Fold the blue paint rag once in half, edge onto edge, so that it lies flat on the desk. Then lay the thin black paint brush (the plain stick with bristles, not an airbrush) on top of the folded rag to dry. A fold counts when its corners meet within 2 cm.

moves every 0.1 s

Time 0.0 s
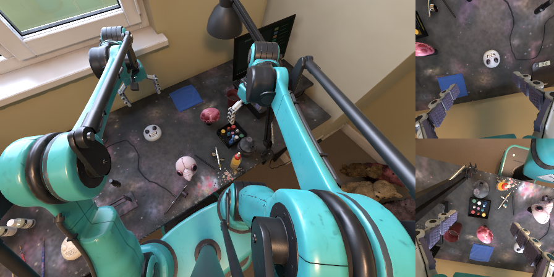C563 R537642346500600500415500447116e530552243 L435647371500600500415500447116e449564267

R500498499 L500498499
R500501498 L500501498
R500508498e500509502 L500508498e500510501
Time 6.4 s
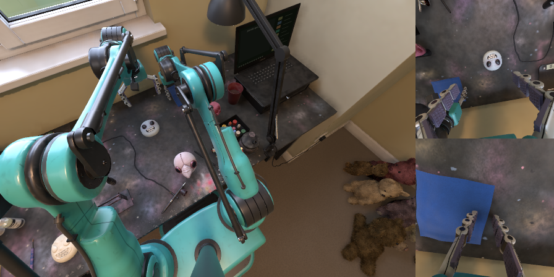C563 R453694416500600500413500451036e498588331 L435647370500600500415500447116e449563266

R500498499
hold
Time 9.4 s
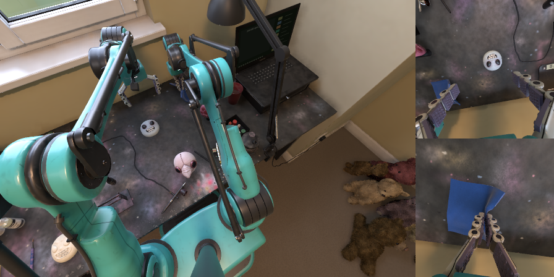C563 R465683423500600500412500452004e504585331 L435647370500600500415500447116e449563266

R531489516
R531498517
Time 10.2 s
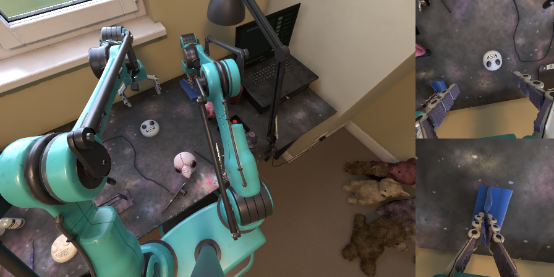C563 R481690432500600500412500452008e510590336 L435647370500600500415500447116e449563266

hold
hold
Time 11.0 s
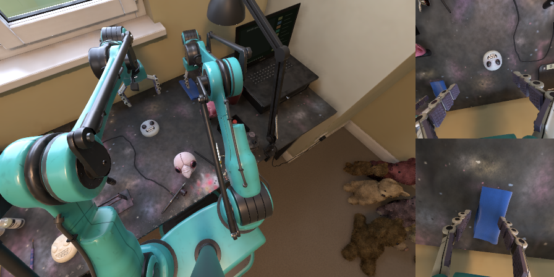C563 R482685431500600499412499452066e511588335 L435647370500600500415500447116e449563266

R493477486
R494486490
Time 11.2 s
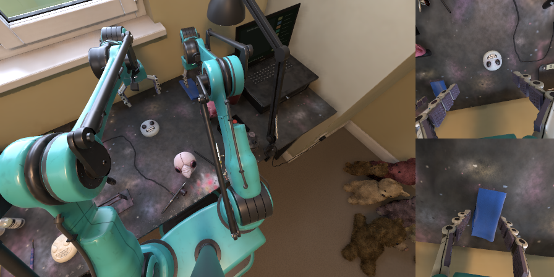C563 R481681429500600500412500452066e511585333 L435647370500600500415500447116e449563266

R496492494
hold
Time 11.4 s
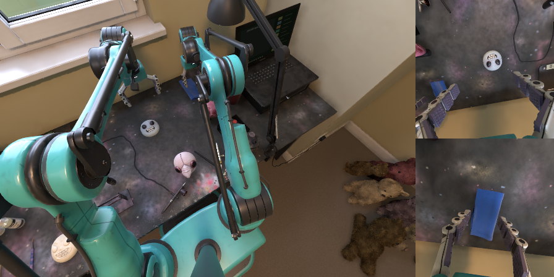C563 R480681429500600500412500452066e511584332 L435647370500600500415500447116e449563266

hold
hold
R497496489500499500495
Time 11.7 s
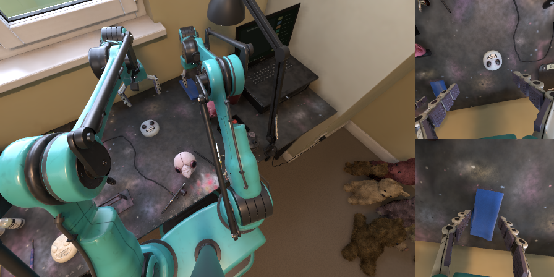C563 R480680428500600499412500452066e511584332 L435647370500600500415500447116e449563266

R493494479500497500486
R488491464501495500500
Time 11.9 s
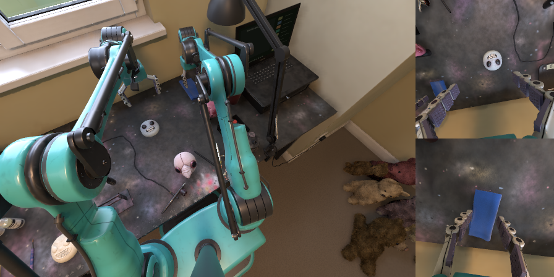C563 R479680426500600499413499451053e511582330 L435647370500600500415500447116e449563266

R484489452501493500489
R481488443500492500500
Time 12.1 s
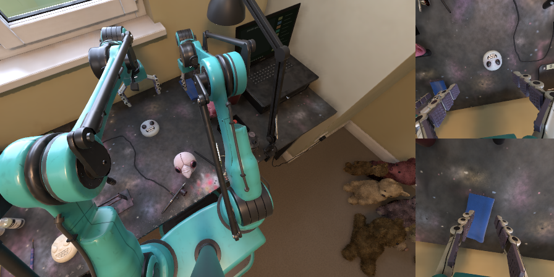C563 R477679419500600500415500448043e510577326 L435647370500600500415500447116e449563266

R480487438500491499488
R483487435499491499500
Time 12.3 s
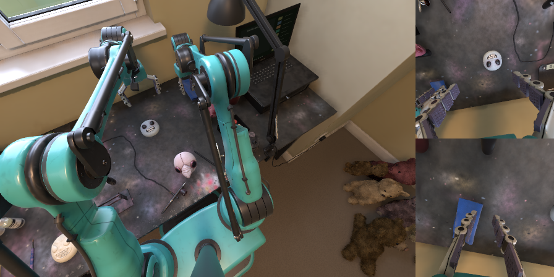C563 R474677409500600500417500444032e510571320 L435647370500600500415500447116e449563266

R487488433499491500495
R494490431499490500500
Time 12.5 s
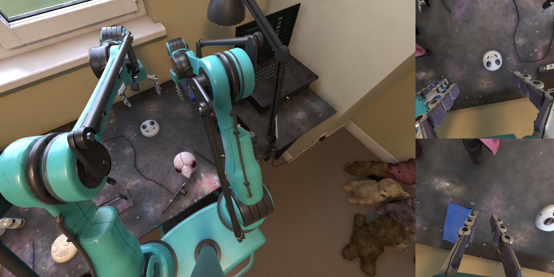C563 R472675401500600500419501441029e510566312 L435647370500600500415500447116e449563266

R501491431499490500500
R510493432499490500500
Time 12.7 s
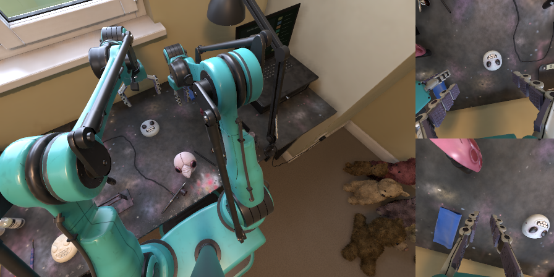C563 R471674388500600500424500435027e512561305 L435647370500600500415500447116e449563266

R517495433499490500500
R524497434499490500500
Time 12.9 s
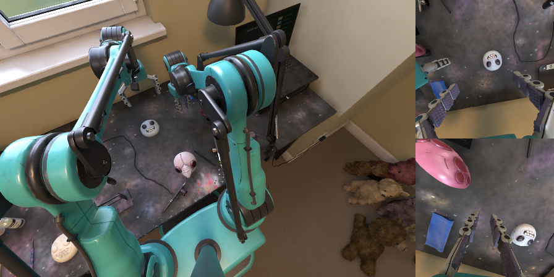C563 R473673377500600500428500431027e515557298 L435647370500600500415500447116e449563266

R527498435500491500500
R529500436500491500500
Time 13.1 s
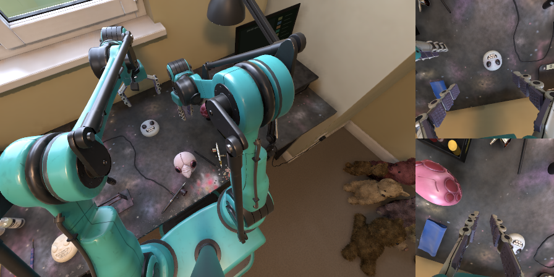C563 R478673366500600501431500427027e519554290 L435647370500600500415500447116e449563266

R529503437499491500500
R529508438499491499500
